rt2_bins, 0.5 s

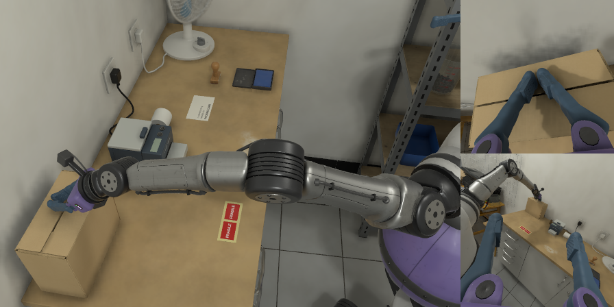R 282 -114 428, 18 98 -7, 98 -18 4, 100. L 542 827 201, 58 58 -57, 71 -70 0, 2. Camera -149 852 965, 56 -40 -72, -58 -81 1

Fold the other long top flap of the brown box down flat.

0 128 128 128 128 128 128 0 127 127 129 128 128 128 253
